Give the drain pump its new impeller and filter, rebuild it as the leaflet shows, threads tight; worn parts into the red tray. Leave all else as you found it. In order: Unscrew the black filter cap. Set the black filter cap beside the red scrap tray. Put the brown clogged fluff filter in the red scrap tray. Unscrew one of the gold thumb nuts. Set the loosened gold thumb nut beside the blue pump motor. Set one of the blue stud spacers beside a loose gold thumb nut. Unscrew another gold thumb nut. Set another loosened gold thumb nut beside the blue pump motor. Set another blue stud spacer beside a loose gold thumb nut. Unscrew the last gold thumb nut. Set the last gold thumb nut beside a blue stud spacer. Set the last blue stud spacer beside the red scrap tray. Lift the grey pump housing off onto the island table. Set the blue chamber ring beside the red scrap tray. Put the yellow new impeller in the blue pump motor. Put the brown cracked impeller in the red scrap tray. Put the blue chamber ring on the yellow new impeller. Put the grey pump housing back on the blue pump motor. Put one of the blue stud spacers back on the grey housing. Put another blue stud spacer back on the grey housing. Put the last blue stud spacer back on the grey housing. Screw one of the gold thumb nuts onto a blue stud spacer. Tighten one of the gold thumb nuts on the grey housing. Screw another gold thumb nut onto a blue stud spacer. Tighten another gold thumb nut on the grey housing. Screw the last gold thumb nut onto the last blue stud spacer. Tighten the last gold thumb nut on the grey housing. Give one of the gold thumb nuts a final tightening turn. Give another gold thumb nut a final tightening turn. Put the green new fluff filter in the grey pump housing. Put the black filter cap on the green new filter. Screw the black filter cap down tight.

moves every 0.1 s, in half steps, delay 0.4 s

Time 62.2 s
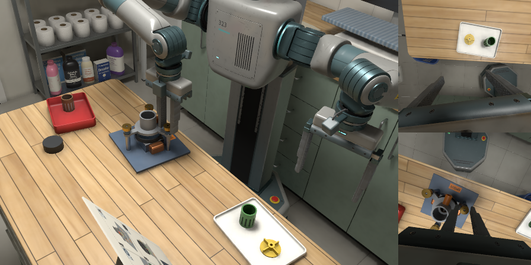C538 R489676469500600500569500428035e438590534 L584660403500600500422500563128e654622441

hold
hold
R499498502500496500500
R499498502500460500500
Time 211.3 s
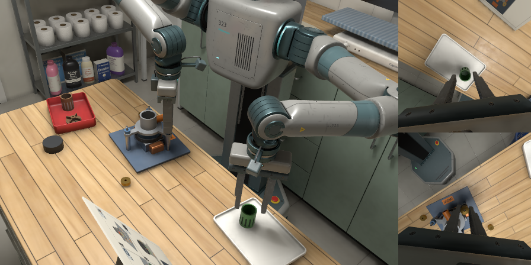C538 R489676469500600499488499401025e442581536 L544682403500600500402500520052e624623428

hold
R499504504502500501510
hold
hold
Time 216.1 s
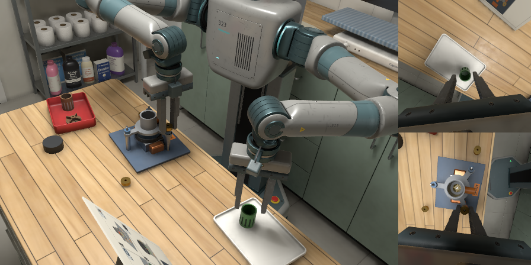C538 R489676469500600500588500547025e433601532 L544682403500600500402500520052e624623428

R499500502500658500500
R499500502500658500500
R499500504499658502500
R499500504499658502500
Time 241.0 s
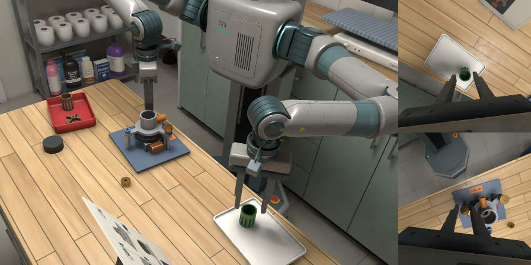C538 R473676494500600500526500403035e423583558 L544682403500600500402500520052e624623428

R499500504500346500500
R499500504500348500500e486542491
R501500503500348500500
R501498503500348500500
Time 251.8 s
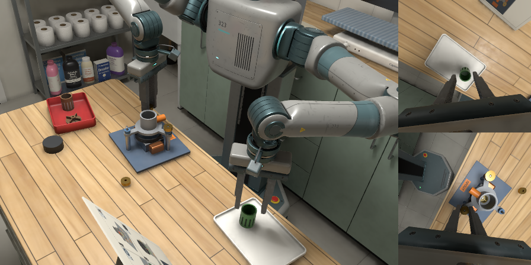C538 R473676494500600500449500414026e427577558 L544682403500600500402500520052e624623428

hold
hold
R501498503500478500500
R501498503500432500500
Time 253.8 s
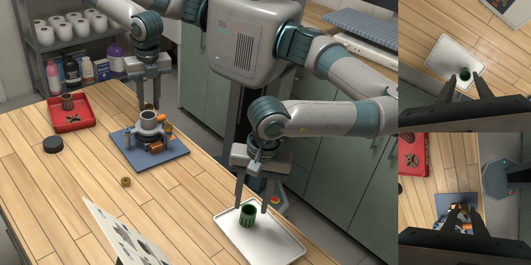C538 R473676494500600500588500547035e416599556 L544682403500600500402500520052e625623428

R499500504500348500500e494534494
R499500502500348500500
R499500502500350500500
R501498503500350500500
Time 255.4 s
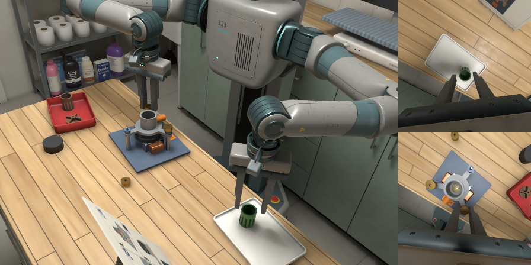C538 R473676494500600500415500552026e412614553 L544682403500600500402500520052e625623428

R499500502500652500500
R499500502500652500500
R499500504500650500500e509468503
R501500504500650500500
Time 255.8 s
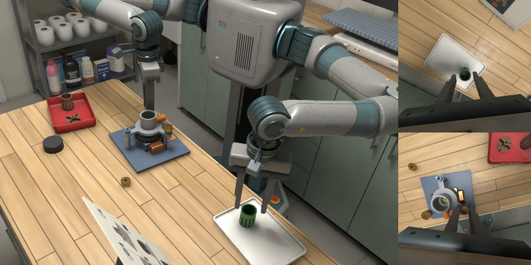C538 R473677494500600500482500598026e413609554 L544682403500600500402500520052e624623428

R501500504500650500500
R501500504500652500500e511466504
R501500504500652500500
R501500504500652500500
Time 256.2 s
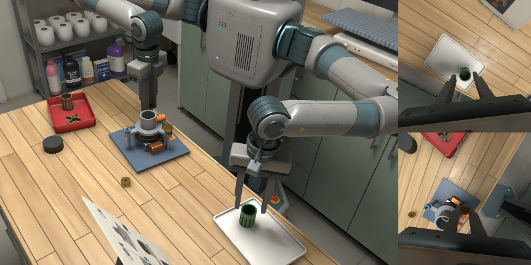C538 R473677494500600500562500578026e414604555 L544682403500600500402500520052e624623428

R501500504500654500500e516460503
R501500504500656500500
R501500504500658500500
R501500504500658500500e522456503
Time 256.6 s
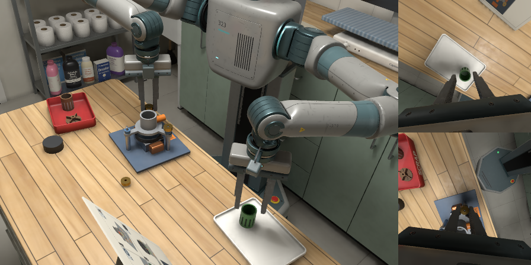C538 R473677494500600500600500505026e416598556 L544682403500600500402500520052e624623428

R501500504500658500500
R501500504500658500500
R501500504500660500500e531450502
R501500504500652500500
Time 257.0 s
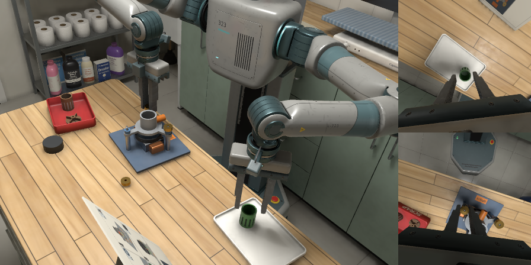C538 R473677494500600500567500426026e419591557 L544682403500600500402500520052e625623428

R501500504500610500500
hold
R501500504500522500500
hold
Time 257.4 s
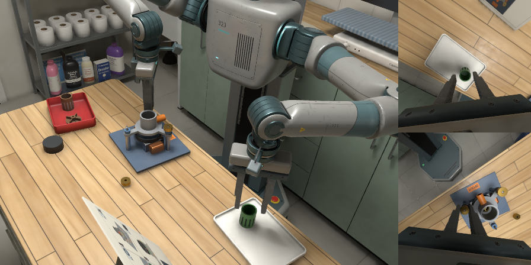C538 R473677494500600500485500401026e423583558 L544682403500600500402500520052e624623428

hold
hold
R501500504500500500512
hold
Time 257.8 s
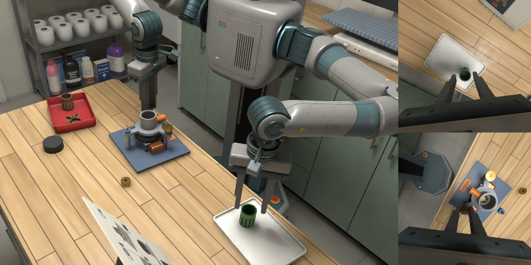C538 R473677494500600500450500413026e426578558 L544682403500600500402500520052e624623428

hold
R499498502
R499488502
R499468502
R498446493500484500500
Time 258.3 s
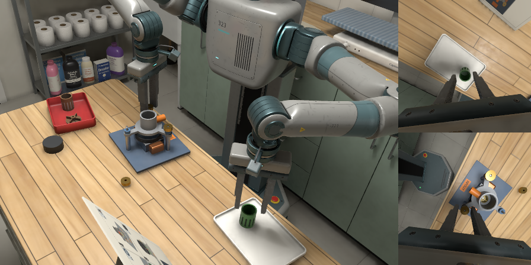C538 R473677494500600500449500414038e426578558 L544682403500600500402500520052e624623428

R494426475500454500500
R489428444500422500500
R484446415500396500500
R481472393500382500500
R480492382500374500500
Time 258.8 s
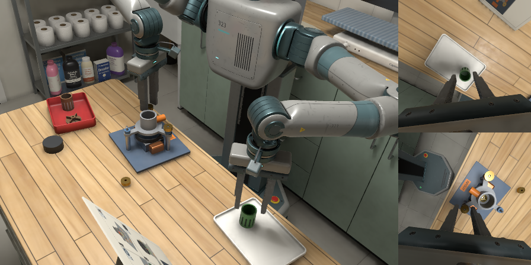C538 R473673494500600500451500413038e427576559 L544682403500600500402500520052e624623428

R479506379498372499500
R480520382498372499500
R480530384497374501500
R480540388497374501500
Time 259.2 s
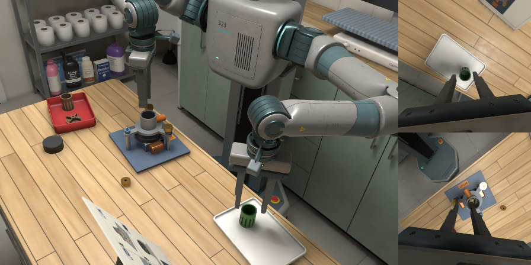C538 R471663482500600501499501400038e427581553 L544682403500600500402500520052e624623428

R481550393497376501500
R482560397497376501500
R483572406497376501500
R483584417497374501500
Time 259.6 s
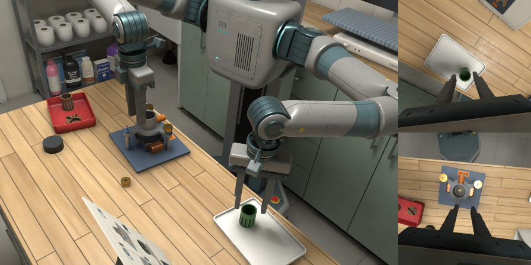C538 R468665462501600501565500424038e431593539 L544682403500600500402500520052e624623428

R488586435497386501500
R492578455497406501500
R496558475496434501500
R497538489497462501500
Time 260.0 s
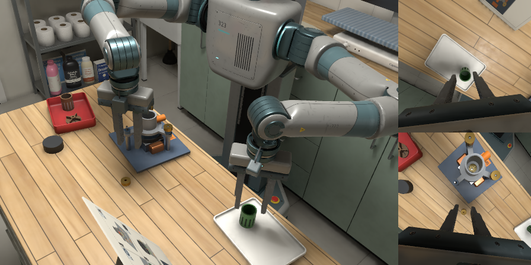C538 R465674445500600501599500484038e438606525 L544682403500600500402500520052e625623428

R499524497497480501500
R500516500498490499500
R499514502498494499500
R499512502500494500500
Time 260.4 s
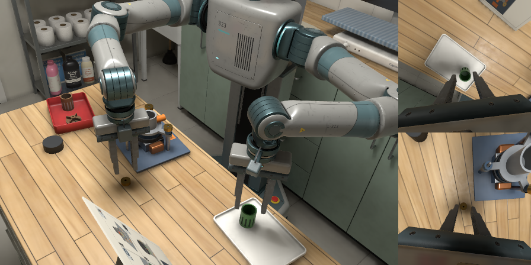C538 R463687436500600501592499540038e444618518 L544682403500600500402500520052e624623428

R499510502
hold
hold
hold
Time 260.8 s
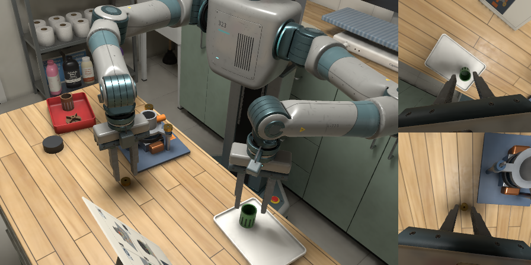C538 R463691435500600500588500548038e443620518 L544682403500600500402500520052e625623428

hold
hold
hold
hold
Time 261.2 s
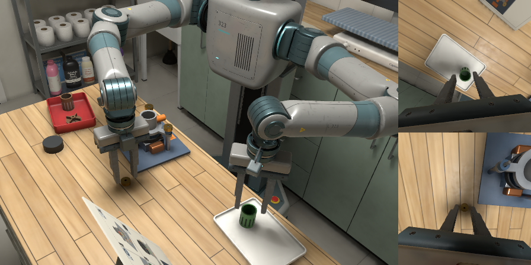C538 R463693435500600501587500550038e444621518 L544682403500600500402500520052e625623428

R499514504498500499500
R499528504
R499532504
R499524504
hold
R501502503500500500462
R501498503
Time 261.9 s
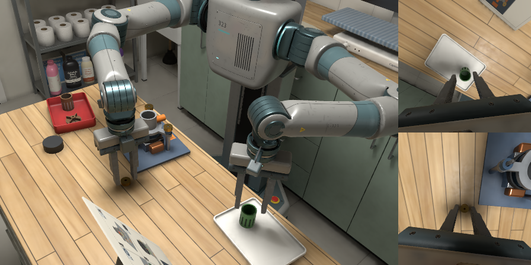C538 R463695435500600500587500550038e443622518 L544682403500600500402500520052e624623428

hold
hold
R501494504500494500500
R500480506500472500500
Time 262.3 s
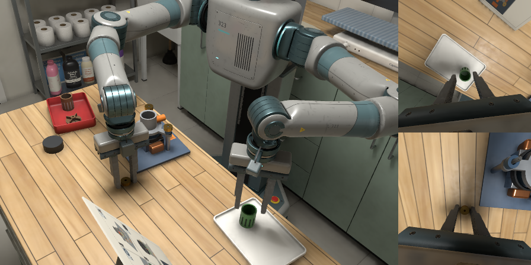C538 R462698435500600500587500550026e443624518 L544682403500600500402500520052e624623428

R499460508500440500500
R498438518500404500500
R499426529500376500500
R497422541500358500500
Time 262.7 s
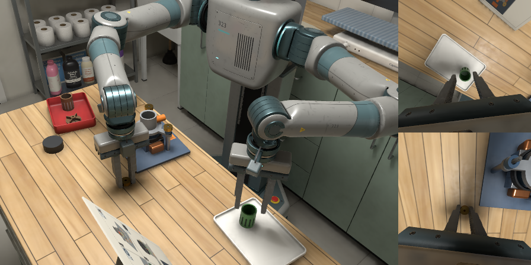C538 R463698435500600500586500551026e443624518 L544682403500600500402500520052e625623428

R494424551501352498500
R496430558503350499500
R496434564503350499500
R496438570502348501500
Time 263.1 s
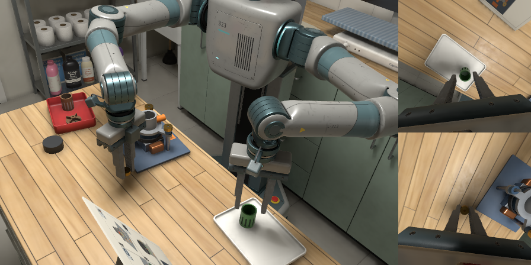C538 R462688437500600500548500588026e441620520 L544682403500600501402500520052e625623428

R494444574500348500500
R493450578500348500500
R492454580502350501500
R493462578502358501500
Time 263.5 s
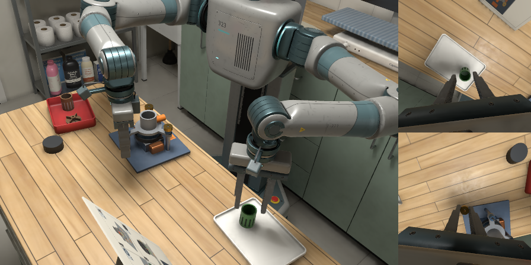C538 R462677446500600500465500594026e435615526 L544682403500600501402500520052e625623428

R494470574502372501500
R495486559503410499500
R497496541503448499500
R498502525
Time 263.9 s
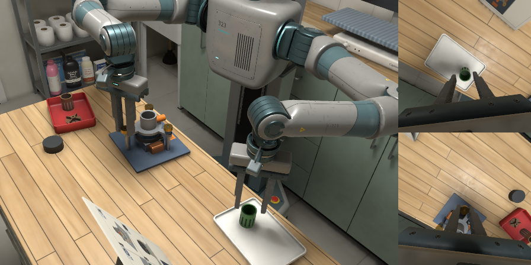C538 R461669458500600499406500535026e427613534 L544682403500600501402500520052e625623428

hold
R500500506
hold
hold
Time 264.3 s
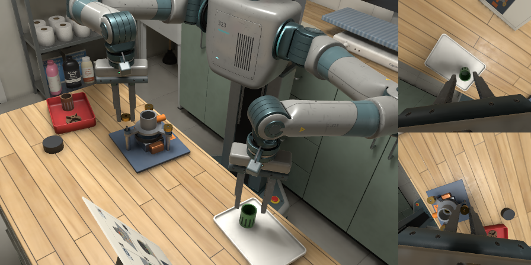C538 R460667467500600500401500486026e421613541 L544682403500600500402500520052e625623428

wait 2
R499512502
R500526500497500501500
R500540500
R501542503
R501534503
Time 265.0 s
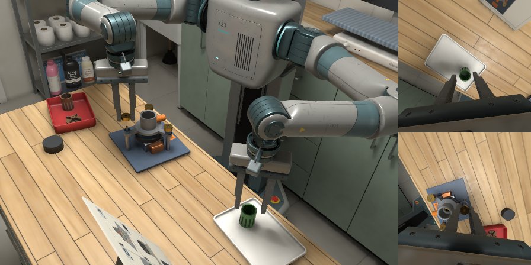C538 R460667468500600501401500485026e420614541 L544682403500600500402500520052e625623428

R501524504500508500500
R499512502500546500500e500502500
R499504502500592500500e502490501
R499502502500628500500
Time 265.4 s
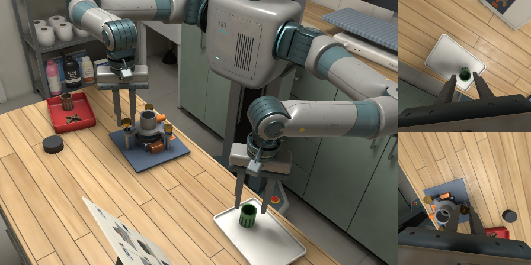C538 R460673467500600500401500485026e420617541 L544682403500600500402500520052e625623428

R499502502500644500500
R499502502500650500500
R499502502498650499500
R499502504498652499500e504480499
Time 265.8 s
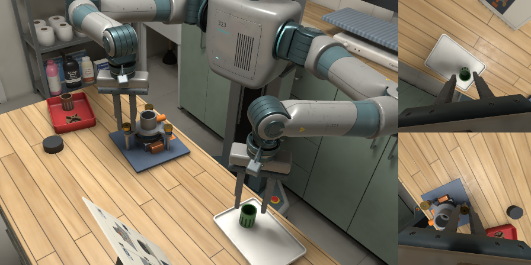C538 R460676467500600500400500505026e419617542 L544682403500600500402500520052e625623428

R499502504500650500500
R499502504500650500500
R501502504500650500500
R501502503500650500500
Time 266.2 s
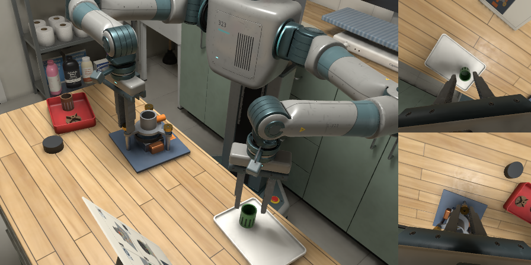C538 R460676467500600500436500577026e420615542 L544682403500600500402500520052e624623428

R501502503500650500500
R501502503500650500500e506480500
R501502503500650500500
R501502503500652500500
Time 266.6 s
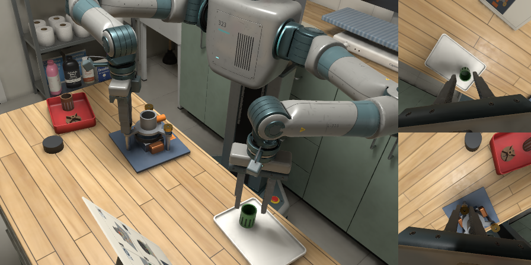C538 R460676467500600500516500599026e420611543 L544682403500600500402500520052e624623428

R501502503500652500500
R501502503500650500500e511472499
R501502503500650500500
R501502503500650500500
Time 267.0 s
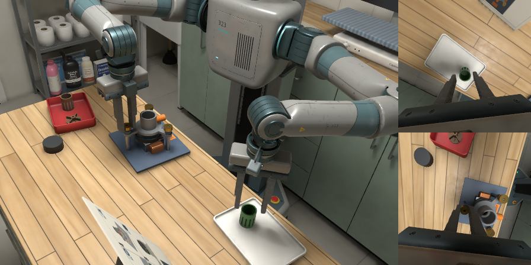C538 R460676468500600500584499554026e421608543 L544682403500600500402500520052e624623428

R501502503500650500500
R501502503500650500500
R501502503500650500500
R501502503500650500500e518468496
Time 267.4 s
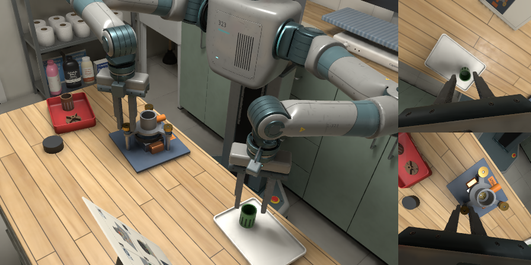C538 R460676468501600500596500472026e422603544 L544682403500600500402500520052e624623428

R501502503500650500500
R501502503500650500500
R499502502500644500500
R499502502500604500500
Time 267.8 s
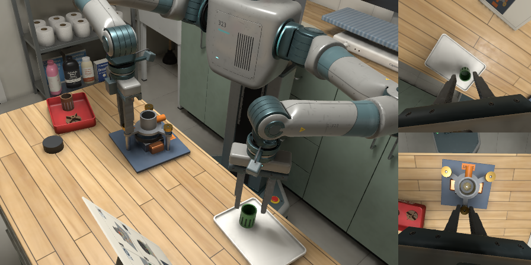C538 R460676467500600500542500409026e424598544 L544682403500600500402500520052e624623428

R501502503500558500500
hold
hold
hold
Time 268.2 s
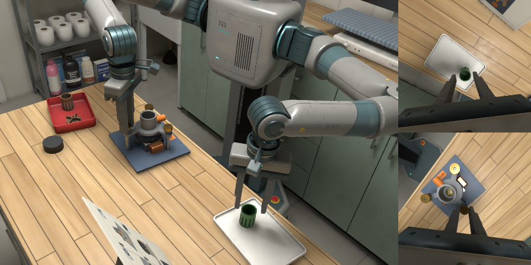C538 R460676467500600500460500408026e427592544 L544682403500600500402500520052e624623428

hold
R501502503500498500510
R501502503500498500509
hold
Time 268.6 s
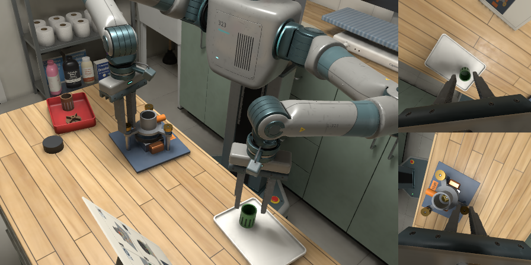C538 R460676467500600500438500421026e428590545 L544682403500600500402500520052e624623428

R499498504500500500500
R499498504500474500500
R499496504500428500500
R499496502500382500500
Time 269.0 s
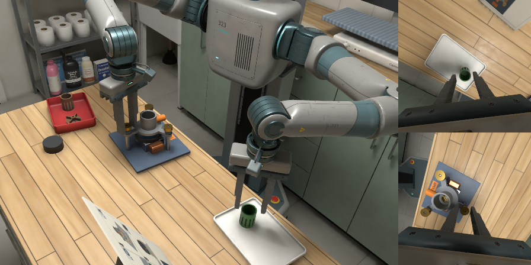C538 R460676467500600500439500421035e428590544 L544682403500600500402500520052e625623428

R499496502500356500500e485536495
R499498502500348500500
R501498503500346500500
R501498504500344500500
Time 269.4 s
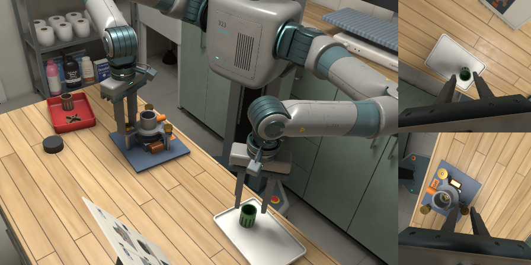C538 R460676467500600500449500414035e427591544 L544682403500600500402500520052e625623428

R499498504500344500500
R499498504500344500500
R499498504500344500500e491532495
R499498502500344500500
